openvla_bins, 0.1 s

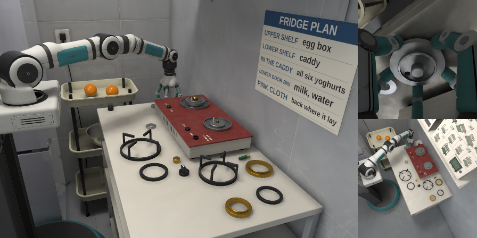R -53 -105 1650, -2 91 42, 38 39 -84, 73, tips 0 -44 146, 41 -14 146, 27 36 146, -26 37 146, -43 -13 146. Base. Camera 626, 2 -91 -42

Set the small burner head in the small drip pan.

131 116 118 128 128 128 94 128 128 128 127 129 128 128 128 128 128 128 128 128 128 128 128 128 128
